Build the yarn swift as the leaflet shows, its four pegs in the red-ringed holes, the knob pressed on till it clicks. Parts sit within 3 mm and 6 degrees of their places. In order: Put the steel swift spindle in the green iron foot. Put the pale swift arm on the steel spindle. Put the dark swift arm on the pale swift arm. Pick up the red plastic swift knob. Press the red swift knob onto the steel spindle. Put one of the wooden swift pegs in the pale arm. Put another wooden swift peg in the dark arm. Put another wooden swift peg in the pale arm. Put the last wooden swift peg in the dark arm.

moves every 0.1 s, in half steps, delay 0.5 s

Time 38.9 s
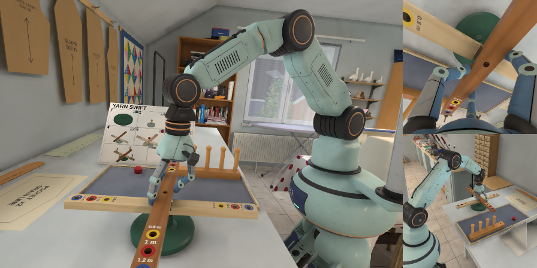C513 R485565366498600501400498500084t500494643i559539646m439542645e556459396

R500510500
R500510500
R500510500
R501510502
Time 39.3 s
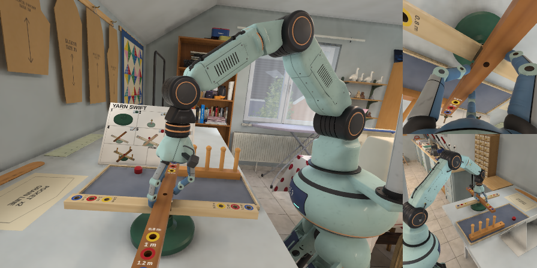C513 R485566366498600501400498500084t500494643i559539646m439542645e555460395

R501510502
R500498500
hold
hold
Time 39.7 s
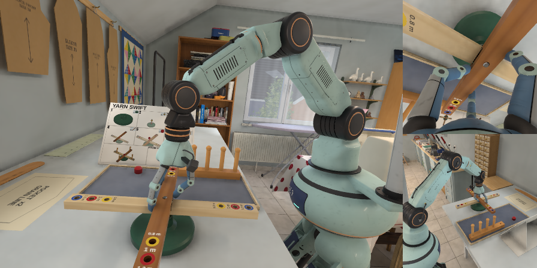C513 R485568366498600501400498500084t500494643i559539646m439542645e554461395

hold
hold
hold
R500500500
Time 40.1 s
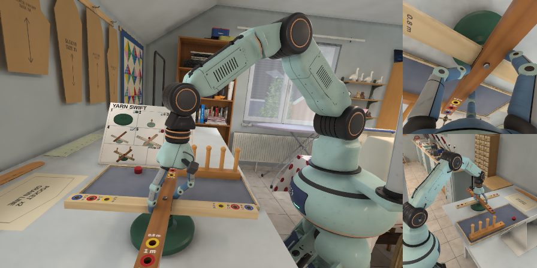C513 R485569366498600501400498500084t500494643i559539646m439542645e554461395

R500504500
R500506500
R500508500
R500512500
R500500500
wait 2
R500500500
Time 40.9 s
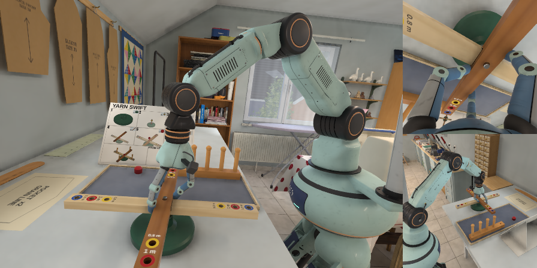C513 R485569366498600501400498500084t500494643i559539646m439542645e554461395

hold
hold
R500490500
R500480500
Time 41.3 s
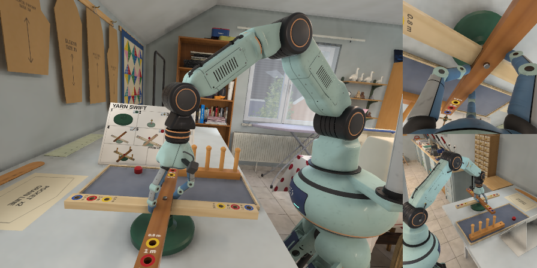C513 R485569366498600501400498500084t500494643i559539646m439542645e554461395

R500474500
R500474500
hold
R500494500
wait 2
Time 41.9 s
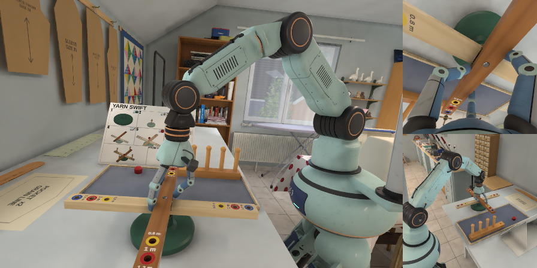C513 R485567366498600501400498500084t500494643i559538646m439542645e555461395

hold
R502500499
R502502499499500498500
hold
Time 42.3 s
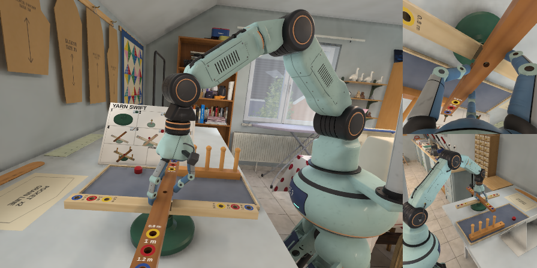C513 R485564366498600501400498500084t500494643i559539646m439542645e556459396

R500504500
R500504500
R500506500
R500508500
R500510500
R500510500
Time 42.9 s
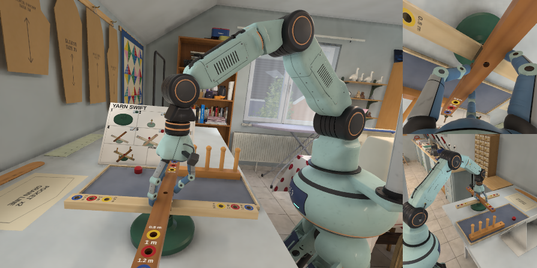C513 R485565366499600501400499500084t500494643i559539646m439542645e555460396

R500510500
R500512500
R500510500
R500510500
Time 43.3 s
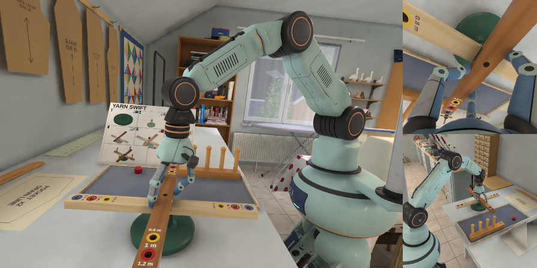C513 R485567366499600501400499500084t500494643i559539646m439542645e555460395

R500510500
R500498500
hold
hold
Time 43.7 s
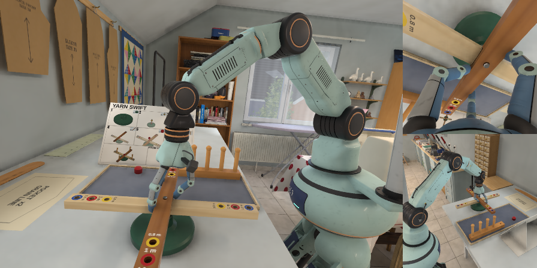C513 R485569366499600501400499500084t500494643i559539646m439542645e554461395

hold
hold
hold
R500500500
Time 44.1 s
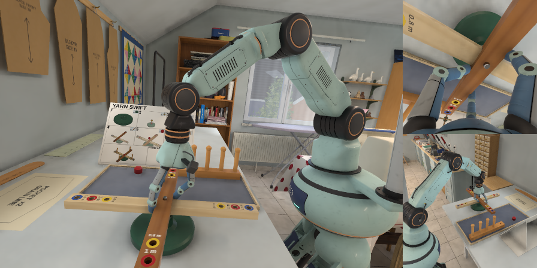C513 R485569366499600501400499500084t500494643i559538646m439542645e554462395

R501504502
R501508502
R500510500
R502512499
R500498500
R500498500
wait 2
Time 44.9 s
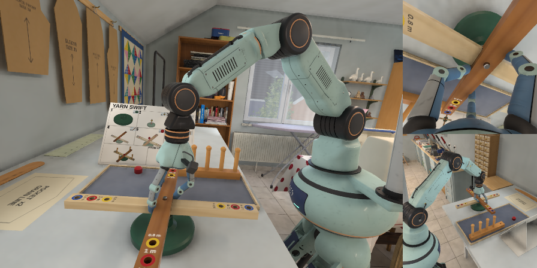C513 R485569366498600501400498500084t500494643i559539646m439542645e554462395

hold
hold
R500490500
R502480499
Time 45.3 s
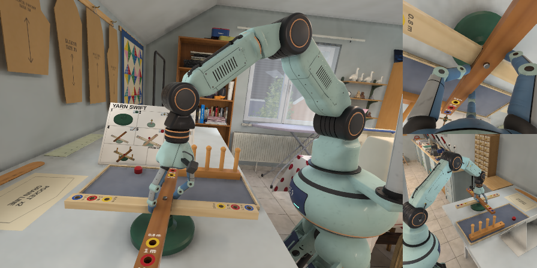C513 R485569366499600501400499500084t500494643i559539646m439542645e554462395

R500474500
R500476500
R500484500
R500492500
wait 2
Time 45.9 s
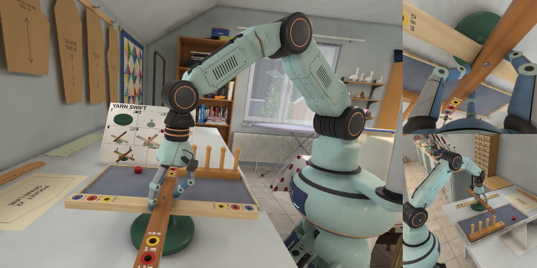C513 R485567366499600501400499500084t500494643i559539646m439542645e554461395

hold
R498500501503500501500
R498502501
R499504498500502500500
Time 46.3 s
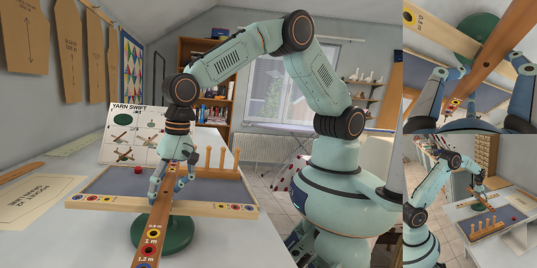C513 R485564366499600501400499500084t500494643i559539646m439542645e555459396

R499504498
R500504500
R500506500
R500508500
R500512500
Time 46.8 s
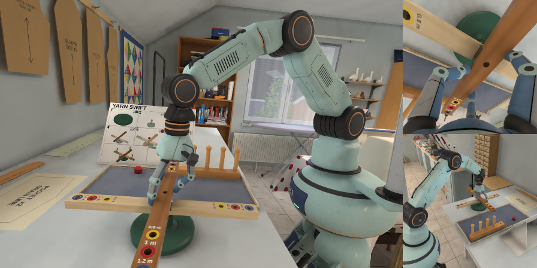C513 R485565366499600502400499500084t500494643i559539646m439542645e555460395

R500510500
R500510500
R500498500
hold
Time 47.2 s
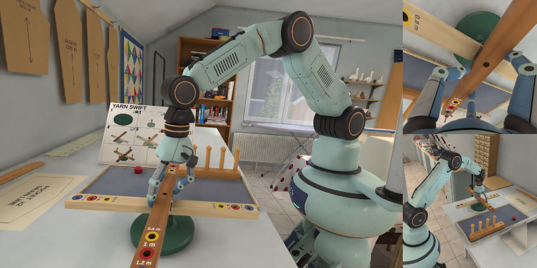C513 R485566366499600502400499501084t500494643i559538646m439542645e555460395

hold
hold
hold
hold
